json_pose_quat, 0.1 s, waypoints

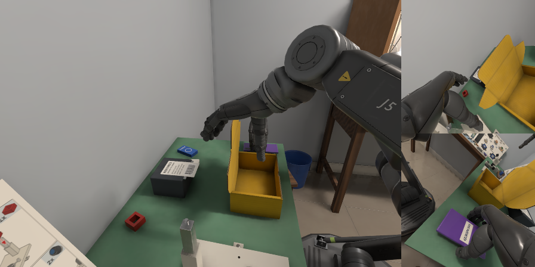R 423 -87 20, 1 0 -100, -22 98 0, 78, tips 15 1 124, 21 94 126, 4 94 125, -12 95 122, -27 92 108. L 415 318 256, 17 -4 -98, -95 24 -17, 96, tips 15 12 123, 21 -106 124, 4 -106 125, -13 -107 122, -28 -104 102. Base. Camera 308 682 471, 42 -79 -44, -90 -43 -7
{"right": {"position": [0.423, -0.087, 0.020], "rotation": [0.003, -0.111, 0.994, 0.000], "gripper": 0.078, "thumb": [0.015, 0.001, 0.124], "index": [0.021, 0.094, 0.126], "middle": [0.004, 0.094, 0.125], "ring": [-0.012, 0.095, 0.122], "little": [-0.027, 0.092, 0.108]}, "left": {"position": [0.415, 0.318, 0.256], "rotation": [0.053, -0.612, 0.786, -0.070], "gripper": 0.096, "thumb": [0.015, 0.012, 0.123], "index": [0.021, -0.106, 0.124], "middle": [0.004, -0.106, 0.125], "ring": [-0.013, -0.107, 0.122], "little": [-0.028, -0.104, 0.102]}, "base": [0.000, 0.000, 0.000]}

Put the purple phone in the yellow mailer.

{"right": {"rotation": [0.005, -0.106, 0.994, -0.001], "gripper": 0.070, "thumb": [0.015, 0.007, 0.124], "index": [0.021, 0.092, 0.126], "middle": [0.004, 0.089, 0.125], "ring": [-0.012, 0.090, 0.122], "little": [-0.027, 0.086, 0.109]}, "left": {"position": [0.415, 0.319, 0.255]}}
